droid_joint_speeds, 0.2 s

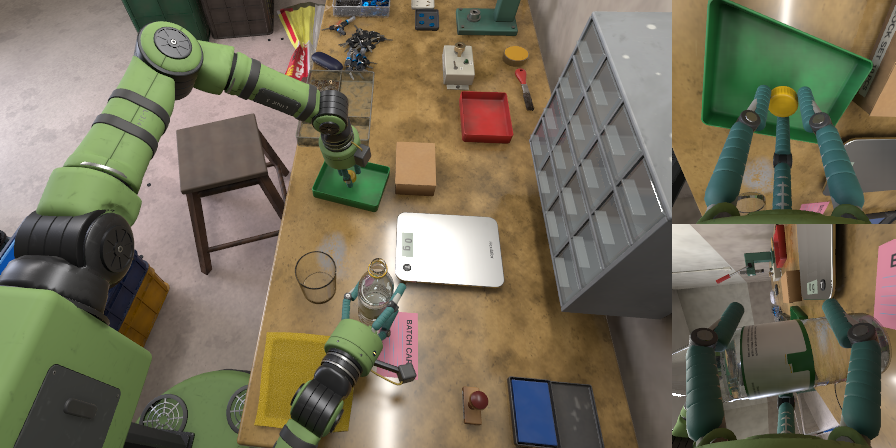R joints 26 -8 -63 78 -157 17 57, 440 307 803, 42 89 -17, 39 -35 -85, 80. L joints 4 98 -38 88 -90 49 123, 346 618 750, 12 17 -98, 81 55 19, 31. Torso joints 638. Camera 414 13 1507, -10 52 -85, 99 10 -5

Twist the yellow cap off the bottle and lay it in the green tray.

[0.00, 0.00, 0.00, 0.00, 0.00, 0.00, 0.00, 0.25, 0.00, -0.27, 0.11, -0.24, -0.08, 0.12, -0.14, 1.00, 0.000]
